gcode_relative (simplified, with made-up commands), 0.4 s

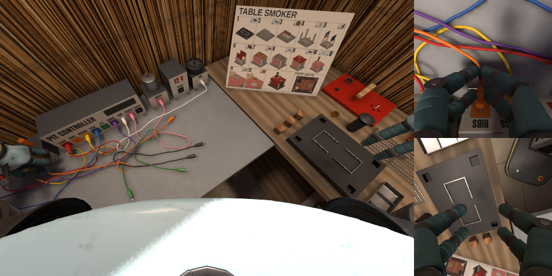R 258 -422 214, 0 0 -100, -30 96 0, 40, tips 18 -28 131, 19 28 131, -19 28 131, -19 -29 131. L 257 556 39, 2 2 -100, -56 83 0, 0, tips 18 3 131, 19 -12 131, -19 -14 130, -19 7 130. Base. Head 0 63. Camera 112 -1 543, 45 0 -89, 0 -100 0

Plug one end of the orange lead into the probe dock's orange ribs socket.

T1 G91 G1 X-1.1 Y-0.8 Z-0.1 A0.0 B0.0 C0.0 S40.3
T2 G91 G1 X10.5 Y6.8 Z0.7
T2 M100 (ring) 0.0 -0.1 1.0
